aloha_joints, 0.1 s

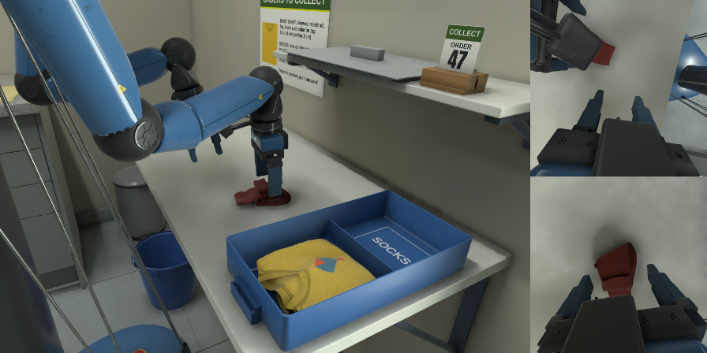R joints -35 14 85 -1 -96 35, 453 39 872, 5 1 -100, 0 -100 -1, 94. L joints -17 -22 130 7 -95 -66, 323 117 925, 19 -17 -97, -98 -12 -17, 50. Torso joints 764. Base. Camera 222 -693 1257, 26 86 -44, 96 -29 1
[-0.291, -0.391, 2.277, 0.114, -1.654, -1.154, 0.54, -0.609, 0.236, 1.489, -0.022, -1.673, 0.607, 1.00, 0.764, 0.000, 0.000, 0.000]

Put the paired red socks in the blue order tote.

[-0.290, -0.391, 2.277, 0.115, -1.654, -1.154, 0.54, -0.602, 0.260, 1.423, -0.010, -1.661, 0.628, 1.00, 0.764, 0.000, 0.000, 0.000]
